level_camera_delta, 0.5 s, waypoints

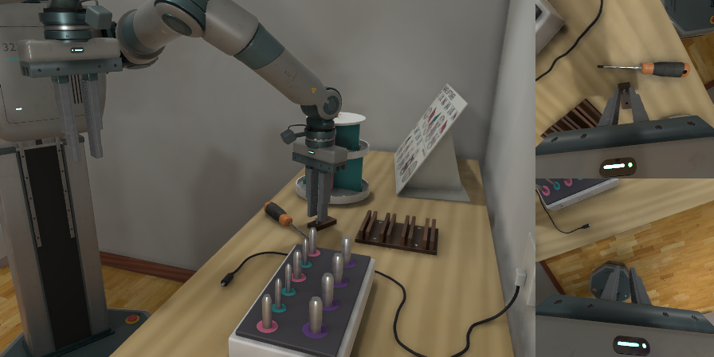R -283 184 671, 0 100 0, -74 0 -67, 22. L 114 418 969, 0 100 0, -63 0 78, 22. Base. Camera 456, 0 32 95, 100 1 0

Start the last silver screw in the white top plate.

R500500500500500500500 L500507500500500500500 B500500500
